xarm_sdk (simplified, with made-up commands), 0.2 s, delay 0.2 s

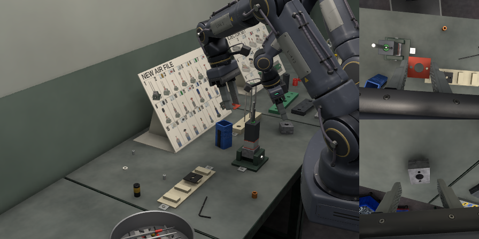R 313 -386 79, -35 -14 -93, 39 -92 0, 61. L 409 -44 234, -34 7 -94, 19 98 0, 37. Base. Camera 77 1126 721, 36 -84 -41, -92 -39 -2
right.set_servo_cartesian([312.8, -386.1, 78.7, -179.8, 22.1, 23.1])
right.set_gripper_position(470)
left.set_servo_cartesian([409.3, -43.7, 233.8, 179.7, -20.0, 169.4])
left.set_gripper_position(287)
base.move(0.0, 0.0, 0.0)

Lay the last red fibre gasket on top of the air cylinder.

right.set_servo_cartesian([312.8, -386.2, 78.6, -179.8, 22.1, 23.1])
left.set_servo_cartesian([369.5, -111.5, 240.1, 179.9, -20.1, 169.3])
left.set_gripper_position(260)
